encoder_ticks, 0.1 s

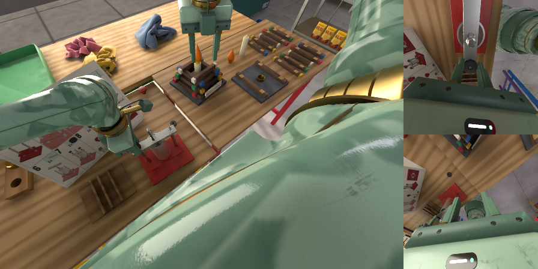R joints 127 62 -111 118 -109 108 -132, 401 -292 352, 1 1 -100, -49 -87 -1, 49. L joints 92 14 -99 108 114 -97 18, 370 0 200, -1 -1 -100, -96 28 0, 29. Torso joints 369. Base. Head -39 62. Camera 105 -44 614, 36 -29 -88, -63 -78 0
3488,2756,787,3393,806,3280,548,49,3093,2211,924,3274,3340,941,2249,29,369,0,0,2048,1603,2755

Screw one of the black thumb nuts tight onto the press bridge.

3487,2751,788,3392,807,3280,551,49,3064,2221,954,3274,3346,884,1950,0,369,0,0,2048,1603,2755
